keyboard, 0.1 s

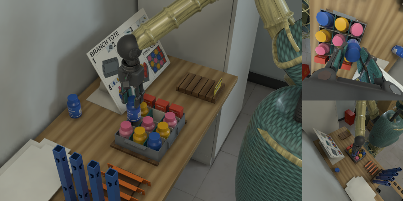R -77 1002 1117, 1 100 0, -88 0 48, 38. Base. Camera 1187, -1 67 74, 100 1 0

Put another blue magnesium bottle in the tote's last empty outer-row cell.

> f2 x4
